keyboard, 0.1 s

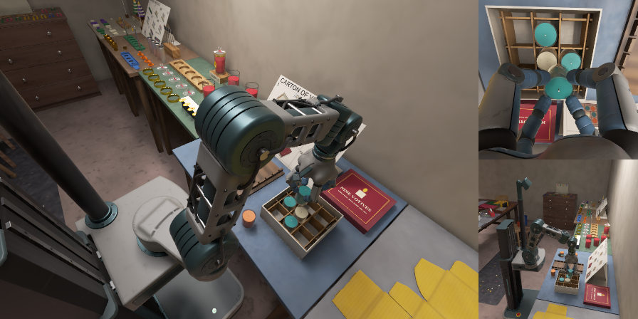R 230 544 386, -1 100 1, 9 -1 100, 39, tips 0 -28 157, 30 0 157, 0 30 157, -29 0 157. Base. Camera 694, 3 73 68, 100 -4 0

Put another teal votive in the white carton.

> d9 f2 s17 x15
